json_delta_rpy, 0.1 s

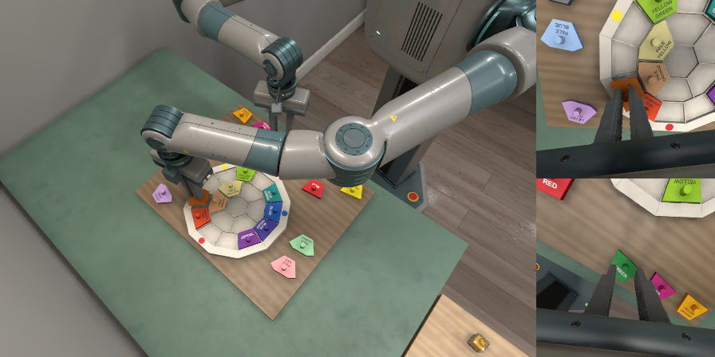R 438 -78 58, 0 0 -100, 58 -82 0, 30. L 725 -67 61, 0 0 -100, -39 92 0, 10. Base. Camera 796 368 808, -28 -41 -87, -80 61 -3

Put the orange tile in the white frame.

{"right": {"position": {"x": 0.1, "y": 0.8, "z": -4.0}}, "left": {"position": {"x": -0.8, "y": -0.3, "z": -2.1}, "grip": 0.00}}
